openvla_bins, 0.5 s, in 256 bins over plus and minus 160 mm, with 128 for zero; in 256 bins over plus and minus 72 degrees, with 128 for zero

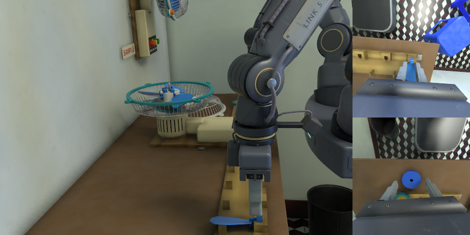R 294 -65 1301, 7 95 32, -11 32 -94, 73. L 138 150 619, 7 95 32, -22 32 -92, 22. Base. Camera 407, -8 -95 -31

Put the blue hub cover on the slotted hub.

128 128 128 128 128 128 169 129 137 131 128 128 128 16 128 128 128
